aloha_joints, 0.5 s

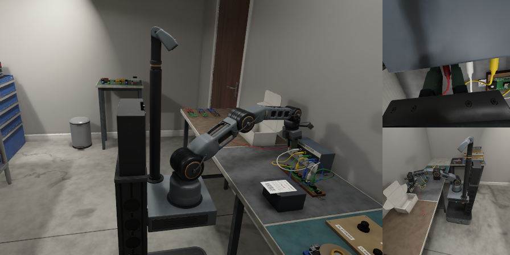R joints -17 52 45 -4 70 16, 685 179 79, 24 1 -97, 3 -100 0, 18. Torso joints 393. Base. Camera -145 -886 598, 22 91 -35, 98 -21 6
[-0.297, 0.901, 0.778, -0.069, 1.227, 0.285, 0.19, 0.393, 0.000, 0.000, 0.000]

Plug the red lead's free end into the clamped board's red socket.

[-0.310, 0.792, 0.850, -0.067, 1.266, 0.277, 0.19, 0.393, 0.000, 0.000, 0.000]
